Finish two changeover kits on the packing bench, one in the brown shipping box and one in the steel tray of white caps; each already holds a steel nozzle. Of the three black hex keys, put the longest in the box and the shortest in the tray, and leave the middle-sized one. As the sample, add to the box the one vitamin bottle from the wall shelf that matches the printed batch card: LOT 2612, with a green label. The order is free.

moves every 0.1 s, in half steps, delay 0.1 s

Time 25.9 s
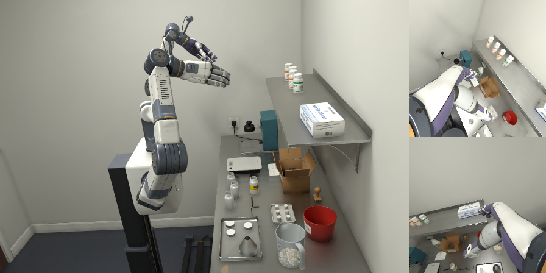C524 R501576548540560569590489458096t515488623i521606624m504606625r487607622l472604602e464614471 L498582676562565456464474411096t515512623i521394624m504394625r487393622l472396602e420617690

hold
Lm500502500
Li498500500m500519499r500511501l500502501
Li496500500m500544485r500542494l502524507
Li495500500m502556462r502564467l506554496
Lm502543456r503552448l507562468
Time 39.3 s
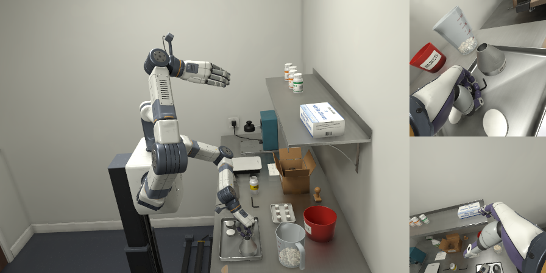C524 R501576548540560569590489458096t515488623i521606624m504606625r487607622l472604602e464614471 L519778568497599490419504559000t517463606i519447608m507456566r490459559l478459553e500720671

Lt500505500i499491500m500500505r500500502l500500502
Lm500500506l501503503
Lm499500505r500500502l500502503
L500492500m499500504r500500502l500501504
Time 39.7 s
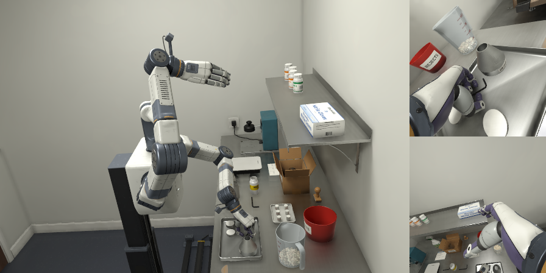C524 R501576547540560569590489458096t515488623i521606624m504606625r487607622l472604602e464614471 L519778568497599490419504559007t517469606i518437607m507456571r490459561l479461556e500720671

L501474502
L503462510497496495500r500500502l501500502
L505456522494490483500r500500502l501500501
L505464533491486473500
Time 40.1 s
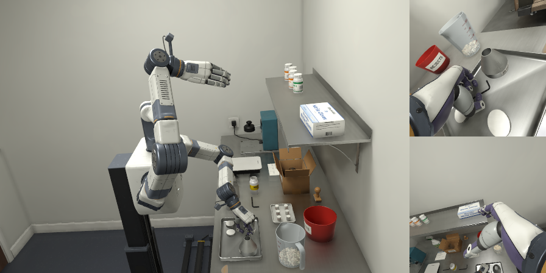C524 R501576547540560569590489458096t515488623i521606624m504606625r487607622l472604602e464614471 L519774568499599489419505558007t517469606i518437607m506456574r490459563l478461559e501719672

L506472539489484470500r500500502e463508541
L509482545488484468500e456512542
L511488548487482466500r500501501e448516544
L514492554488480468500r500501501e444516544
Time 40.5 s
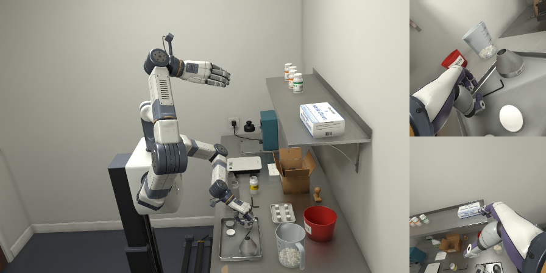C524 R501576548540560569590489458096t515488623i521606624m504606625r487607622l472604602e464614471 L522767577523596482416529546007t517469606i518437607m506456574r490459565l479461559e493721680

L514492563488478468500e441510543
L517494574488476472500e442498549
L521494590490474480500e443482556
L525494602493474495500e452460560
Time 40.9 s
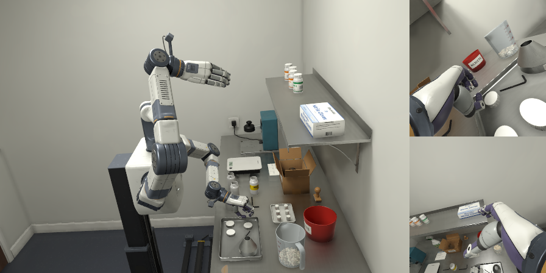C524 R501576547540560569590489458096t515488623i521606624m504606625r487607622l472604602e464614471 L526765591545587480418549530007t517469606i518437607m506456574r490460566l479461559e482722689

L525496608497478513500
L525498602500482527500
L522500592502484535500
L519500582501486538500
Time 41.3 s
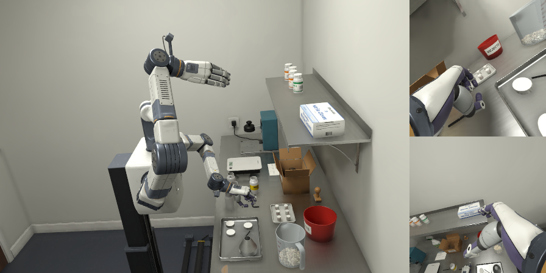C524 R501576548540560569590489458096t515488623i521606624m504606625r487607622l472604602e464614471 L531764610541590484412544517007t517469606i518437607m506456574r490460566l479461559e473711702

L517502574502490539500
L516504568504492538500
L514508563503492537500
L510514551503494532500
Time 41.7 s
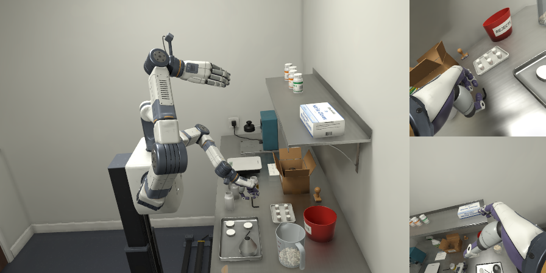C524 R501576547540560569590489458096t515488623i521606624m504606625r487607622l472604602e464614471 L533765626517598488402518510007t517469606i518437607m506456574r490460566l479461559e469699708

L507522537501496524500
L505524522501496515500
L503522510
L501514502
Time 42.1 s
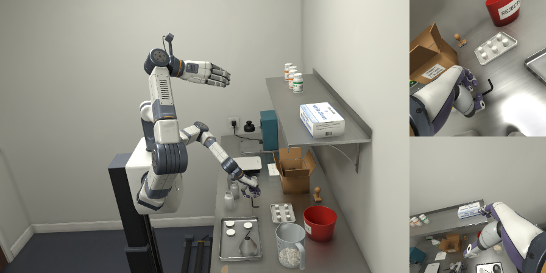C524 R501576548540560569590489458096t515488623i521606624m504606625r487607622l472604602e464614471 L535770635499599489400499506007t517469606i518437607m506456574r490460566l479461559e469695709

hold
hold
hold
L497516499e504500500
L497530499500502500500
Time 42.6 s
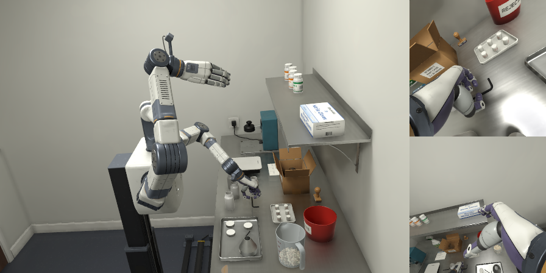C524 R501576548540560569590489458096t515488623i521606624m504606625r487607622l472604602e464614471 L535771635499599490400499506007t517469606i518437607m506456574r490460566l479461559e469696709

L500536500
L500534500
L500528500
L499520503
